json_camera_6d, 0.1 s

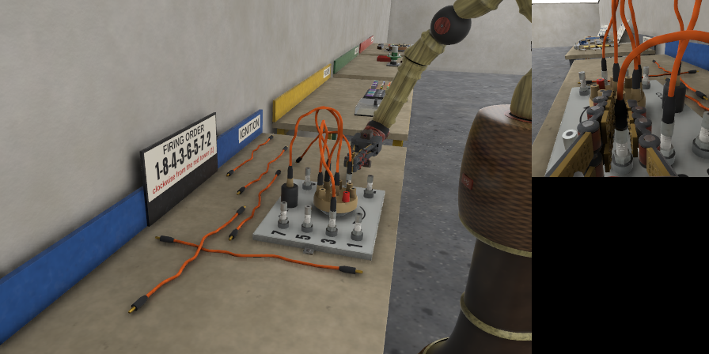R 261 -44 1345, -47 43 -77, -88 -19 43, 13. Base. Camera 572, 1 -93 -37
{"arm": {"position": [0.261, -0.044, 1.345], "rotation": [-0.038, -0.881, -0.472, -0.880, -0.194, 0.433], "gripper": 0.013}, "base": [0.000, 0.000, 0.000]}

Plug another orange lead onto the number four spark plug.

{"arm": {"position": [0.260, -0.032, 1.347], "rotation": [-0.055, -0.865, -0.498, -0.878, -0.196, 0.437], "gripper": 0.000}, "base": [0.000, 0.000, 0.000]}
